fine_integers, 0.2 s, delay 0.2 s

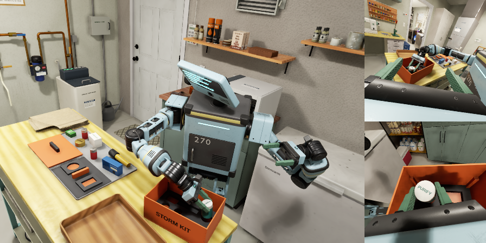R 501 63 1082, 0 79 -62, 100 1 0, 48. L 339 287 1304, 41 -91 -8, -91 -42 4, 110. Base. Camera 1329 104 1890, -87 -20 -45, -27 96 9
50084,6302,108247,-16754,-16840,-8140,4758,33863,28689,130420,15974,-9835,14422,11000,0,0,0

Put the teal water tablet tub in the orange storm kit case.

49778,6459,106602,-16752,-16840,-8140,3974,33856,28684,130423,15973,-9834,14422,11000,-3,-3,0
